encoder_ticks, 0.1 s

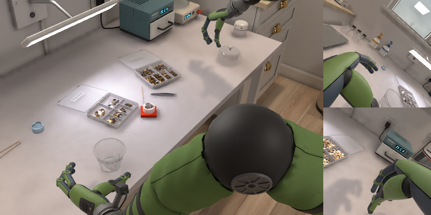R joints 23 57 12 59 -30 26 -4, 845 -442 853, 0 0 -100, 100 0 0, 26, tips 15 21 147, 24 61 145, 6 63 145. L joints 25 45 -9 105 -60 -55 89, 709 353 879, 47 -81 -35, -86 -50 0, 118, tips 15 27 141, 23 -110 144, 6 -111 144. Torso joints 455. Camera 247 773 1585, 44 -64 -63, -80 -60 4
2310,2692,2186,2714,1703,2345,1998,26,15,21,147,24,61,145,6,63,145,2338,2563,1943,3246,1364,1423,3058,118,15,27,141,23,-110,144,6,-111,144,455

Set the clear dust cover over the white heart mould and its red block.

2354,2644,2213,2751,1717,2357,1959,42,15,11,146,24,70,144,6,70,144,2338,2563,1943,3246,1364,1425,3059,118,15,27,141,23,-110,144,6,-111,144,455
